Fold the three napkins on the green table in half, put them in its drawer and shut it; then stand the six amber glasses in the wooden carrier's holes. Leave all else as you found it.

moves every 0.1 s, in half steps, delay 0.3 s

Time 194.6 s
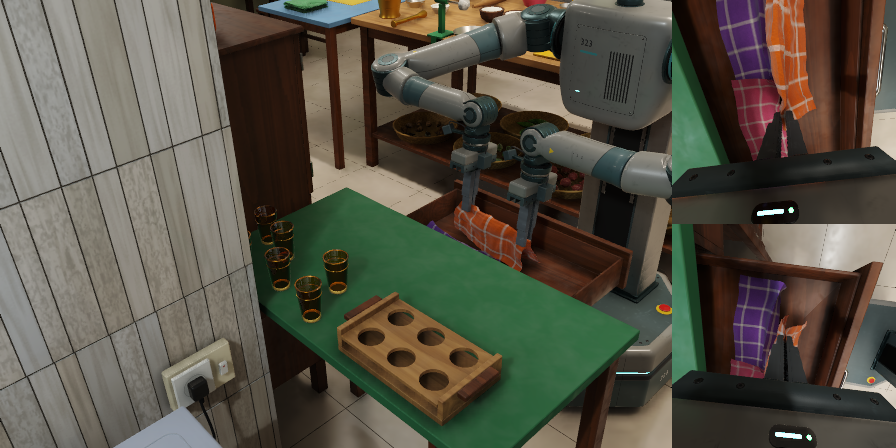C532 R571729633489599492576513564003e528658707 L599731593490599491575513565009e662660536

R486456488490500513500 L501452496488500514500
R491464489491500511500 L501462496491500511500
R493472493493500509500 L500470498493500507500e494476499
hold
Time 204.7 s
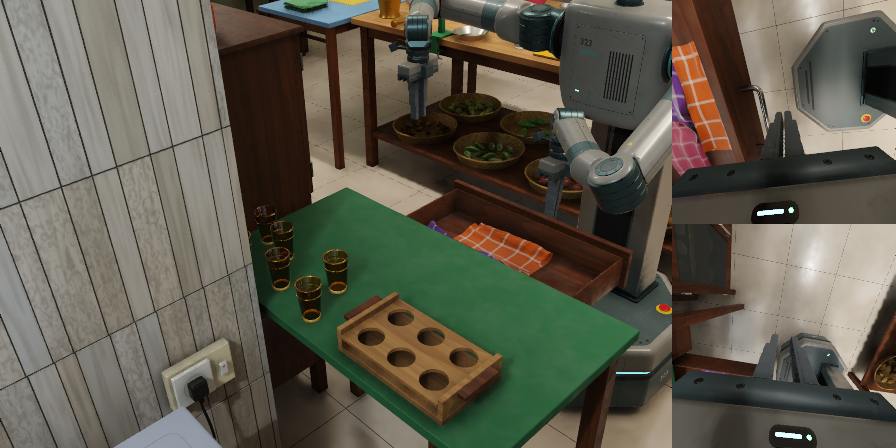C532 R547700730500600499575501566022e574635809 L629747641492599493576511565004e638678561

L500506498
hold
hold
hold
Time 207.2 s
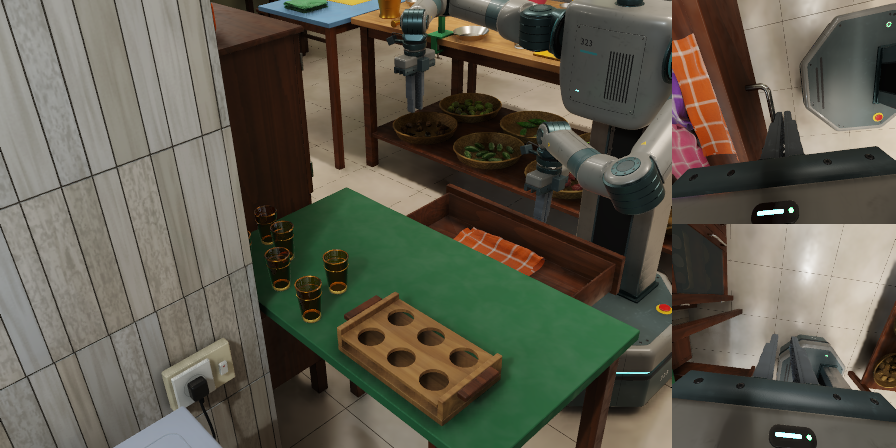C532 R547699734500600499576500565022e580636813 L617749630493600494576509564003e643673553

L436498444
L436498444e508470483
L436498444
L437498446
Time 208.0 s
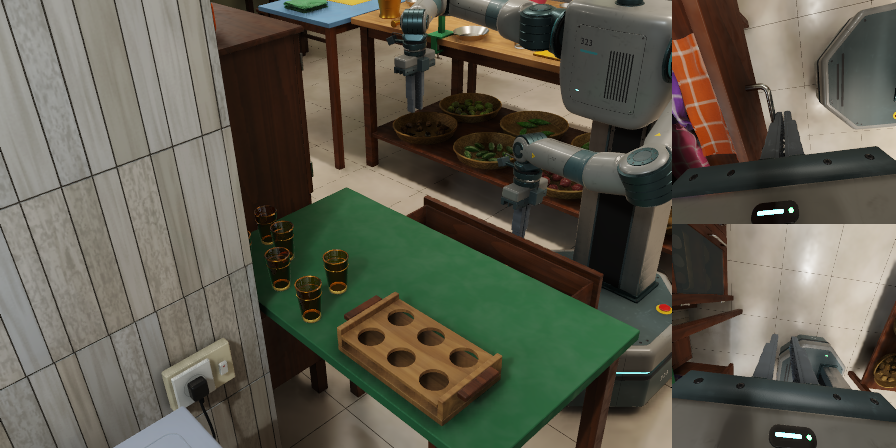C532 R547699734500600499576500565022e580635813 L599749614493600494576509565003e646665548

L441498447
L443498449
L446498452
L450498456
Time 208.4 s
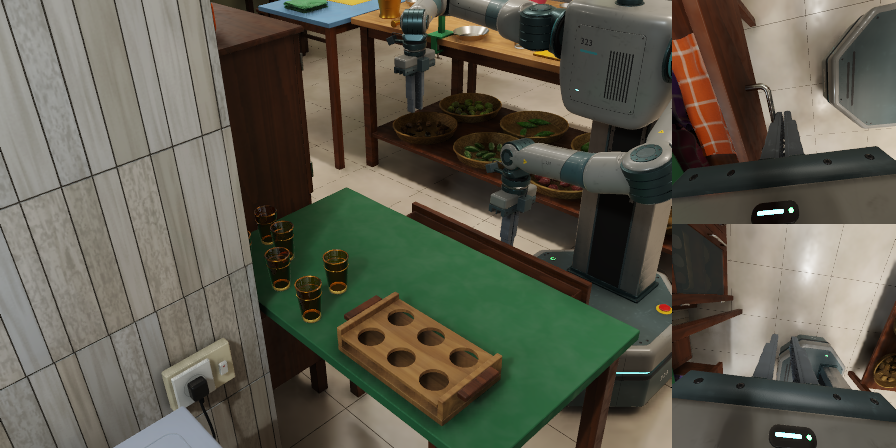C532 R547699734500600499576500565022e580635813 L591749607493600494576509565003e647663547

L453498460
L457498463
L464498468e492490503
L468498472
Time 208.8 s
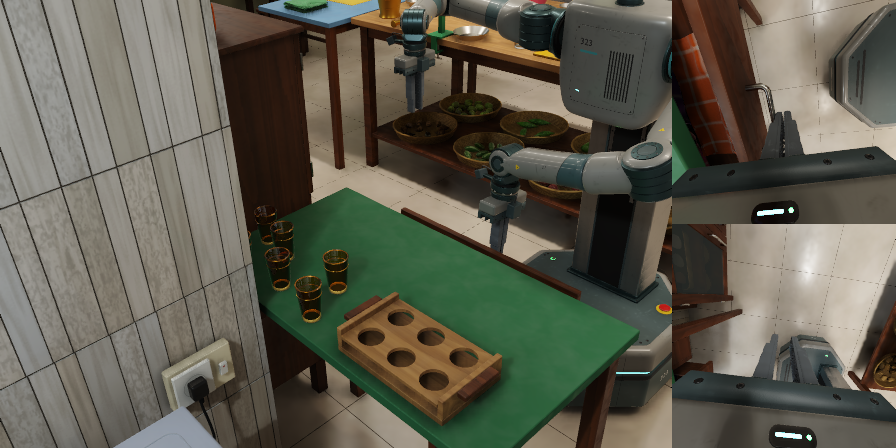C532 R547699734500600499576500565022e580635813 L583749601493600494576509565003e646662547

L473498477
L477498481
hold
hold
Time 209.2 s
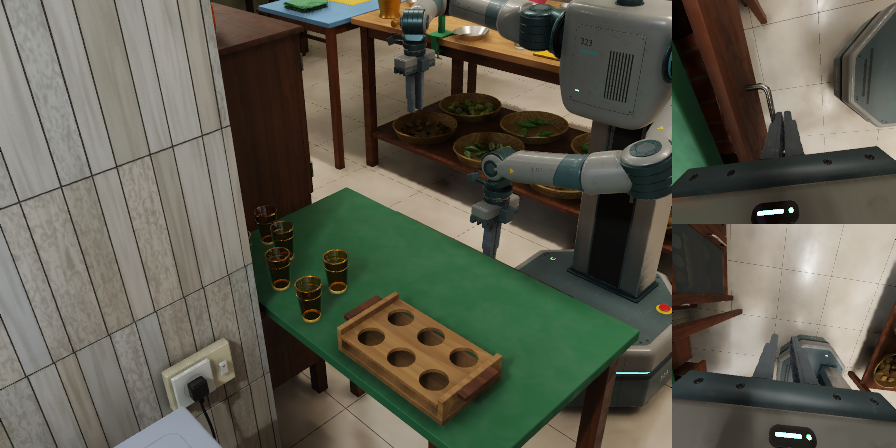C532 R547699734500600499576500565022e580635813 L578749596493600494576509565003e645661547

L493498495
hold
hold
hold
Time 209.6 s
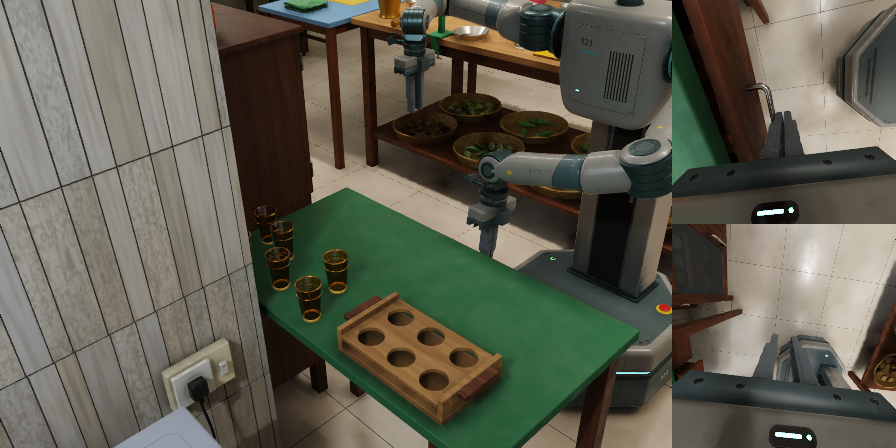C532 R547699734500600499576500565022e580635813 L577749595493600493576510565003e645661547

hold
L495498495
L491498493
L489498491
L487498490
L487498490
L486498488
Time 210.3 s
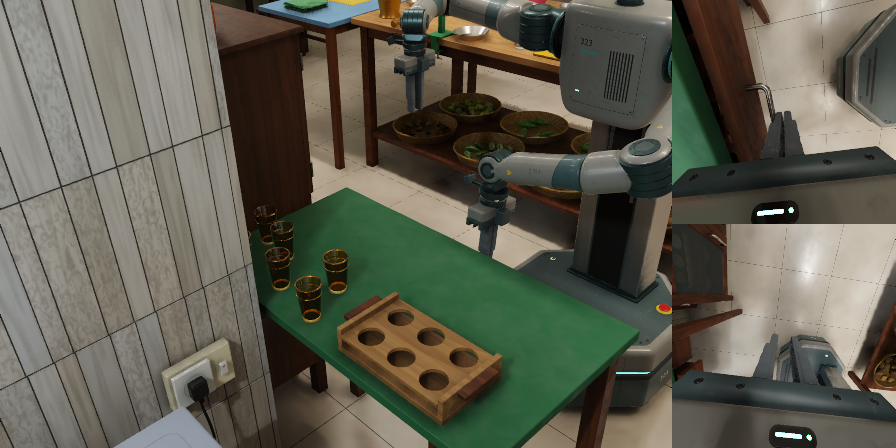C532 R547699734500600499576500565022e580635813 L577749595493600493576510565003e645661547

L487498490
L487498490
L487498490
L486498488
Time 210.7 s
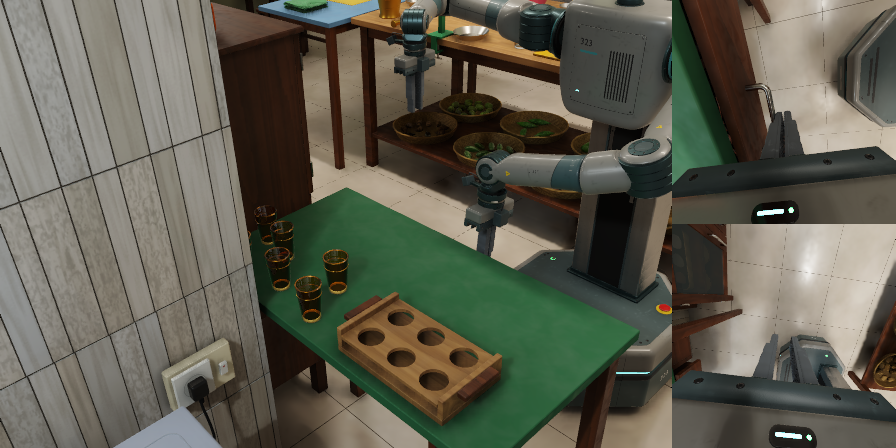C532 R547699734500600499576500565022e580635813 L575749594493600493576510565003e645661547

L486498488
L486498488
L487498490
L487498490
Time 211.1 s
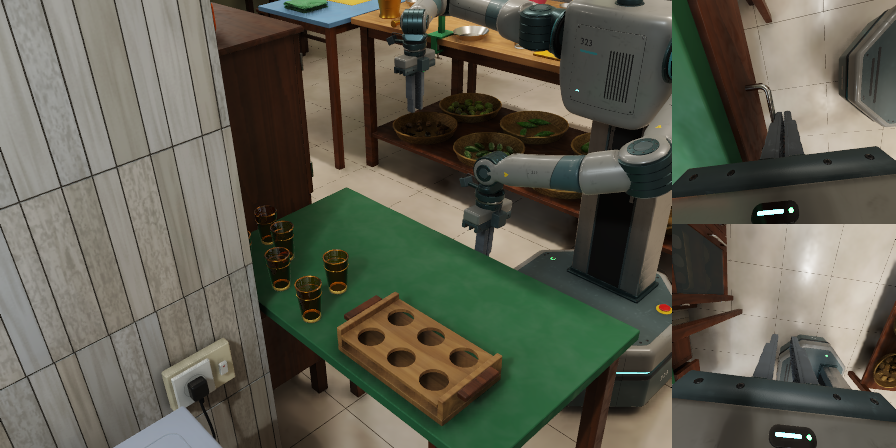C532 R547699734500600499576500565022e580635813 L574749592493600493576510565003e644660548

L487498490
L487498490
L487498490
L484498488
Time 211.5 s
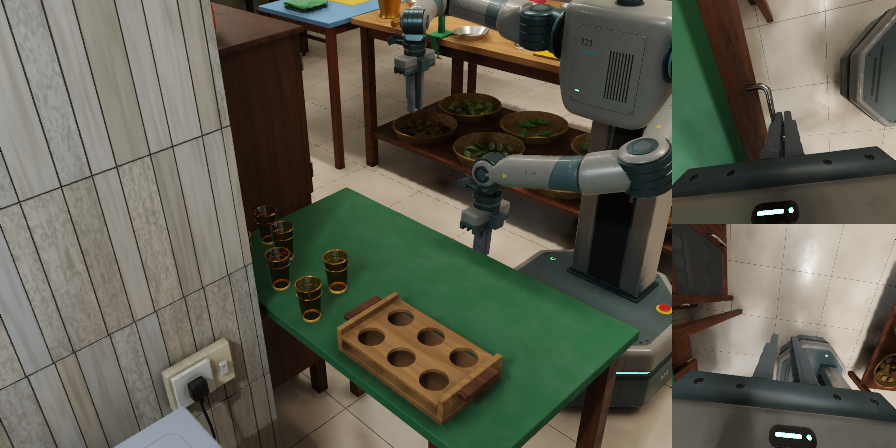C532 R547699734500600499576500565022e580635813 L572749591493600493576510565003e644660548

R502498500 L482498484
L480498482
L500500500500500500500
L500498500498500502500
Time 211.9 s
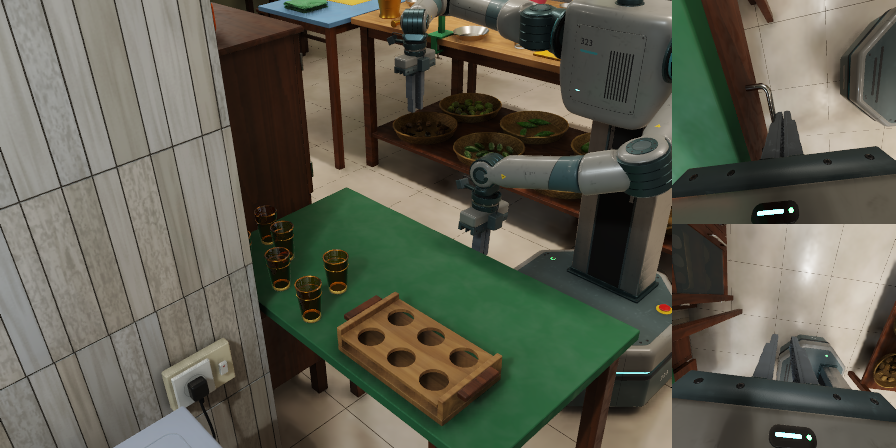C532 R547699734500600499576500565022e580635813 L572749591494600494576509565002e644661548

hold
hold
L498498498499502504500
hold
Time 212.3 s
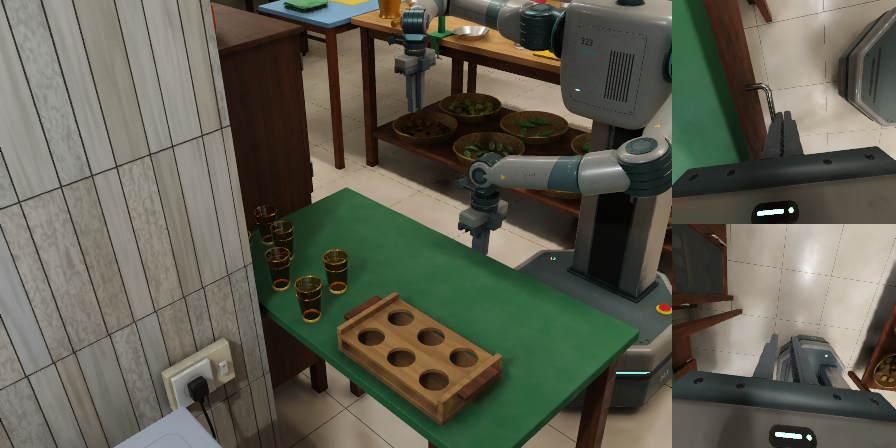C532 R547699734500600499576500565022e580635813 L572749591495600494575508565003e644661548

hold
L505496505497502506500
L516492516497502506505
L527474523497496506500
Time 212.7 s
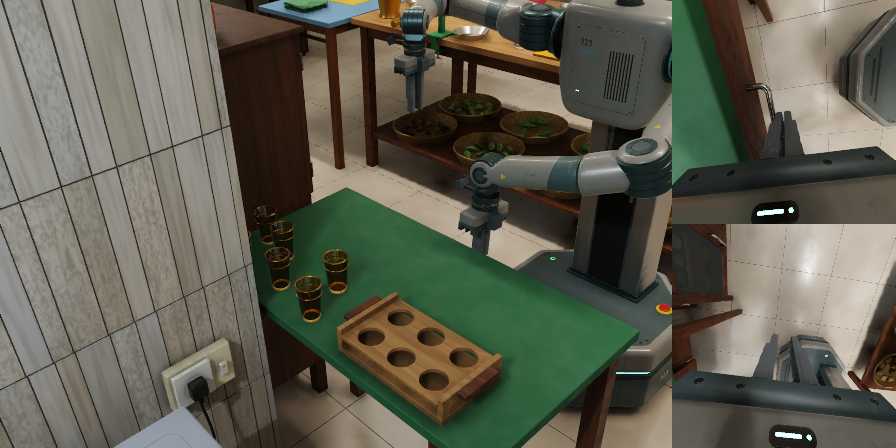C532 R547699734500600499576500565022e580635813 L572749591494600494576509565003e644661548

L535454522499488506500
L534426514501482506500
L529404504502478504503
L526392495502476502500e515438476
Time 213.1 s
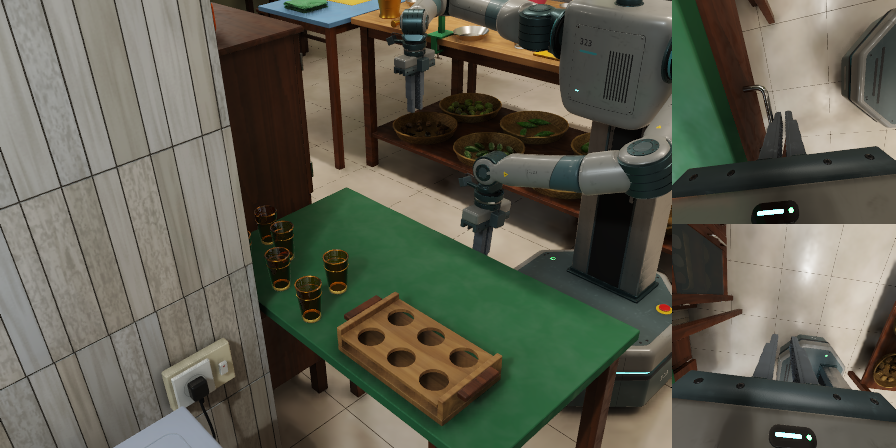C532 R547699734500600499576500565022e580635813 L574748593491599492575512565006e645660546

L523386489504474501504e517432476
L524390483502472502500
L524398479504466503506
L521412477503462506500
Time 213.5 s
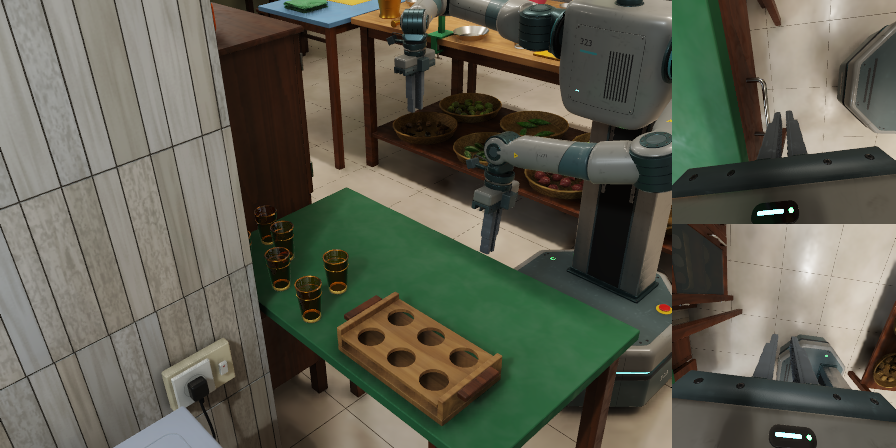C532 R547699734500600499576500565022e580635813 L578733594489599492566513574013e648651542

L519426475503458506505
L519434471503456508500
L518442469503456508506
R502498500 L518444467503454508500
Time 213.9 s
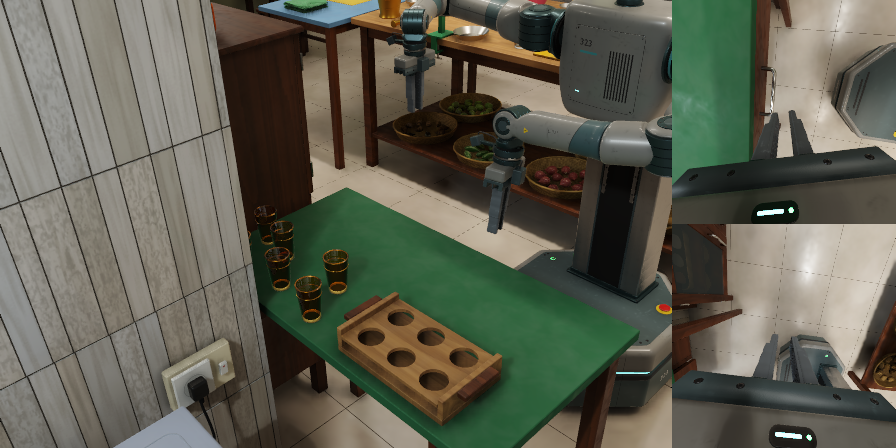C532 R547699734500600499576500565022e580635813 L581718590488599492551513585024e653643539

L516446468503454508506
L516448464503454508500
L515450462503456510505
L517452460503456510500
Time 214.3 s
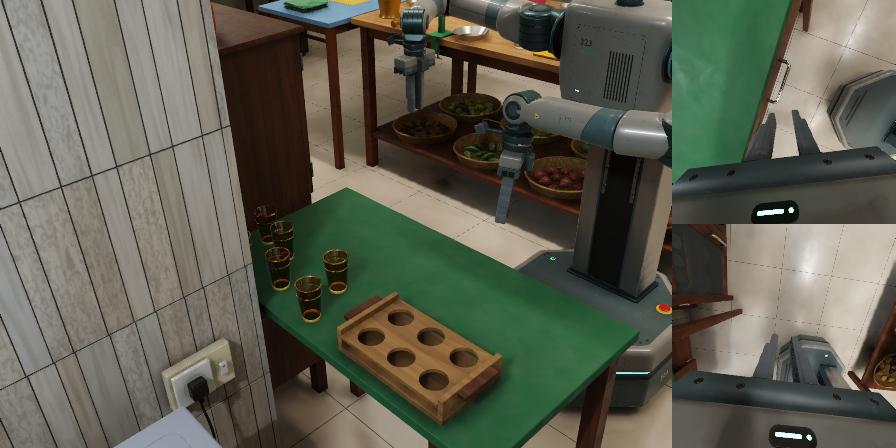C532 R547699734500600499576500565022e580635813 L584708585486599490525513596036e657639536

L517452458503456508506
L517454456503454508500e530472486
L514458452503454508505
L514460450503454510500
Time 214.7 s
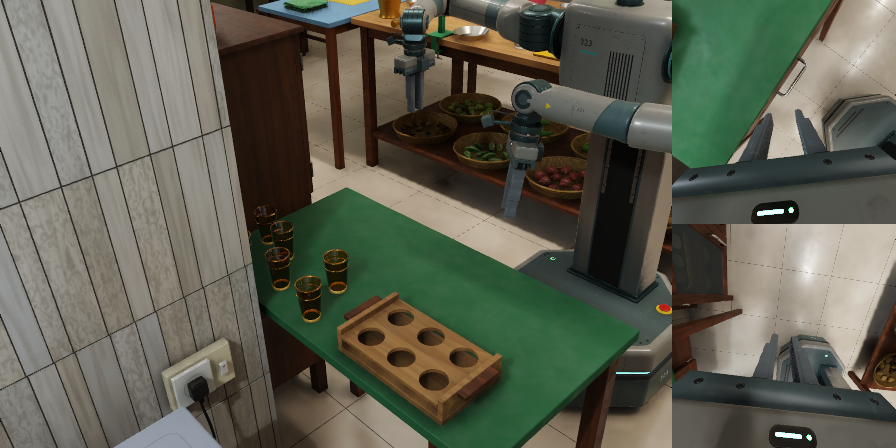C532 R547699734500600499576500565022e580635813 L586700579484598488501512599047e663636533

L516462448503454510506
L515464446503456510500
L515466442503456508506
L513470440503456508500
